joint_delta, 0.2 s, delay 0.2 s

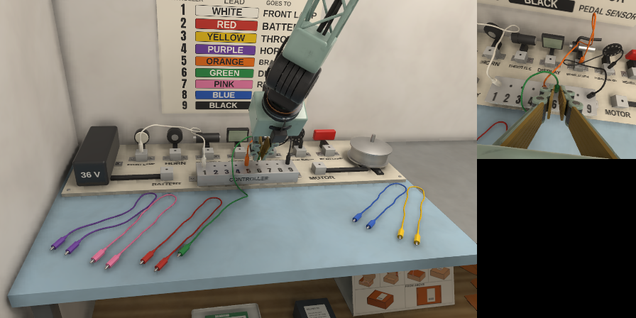R joints -47 51 108 -101 25 143, 732 544 951, 57 0 -82, 1 -100 0, 11. Torso joints 252. Base. Camera -120 771 1414, 86 -17 -49, -16 -99 6

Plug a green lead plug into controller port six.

R499508499485506517489 B500500500
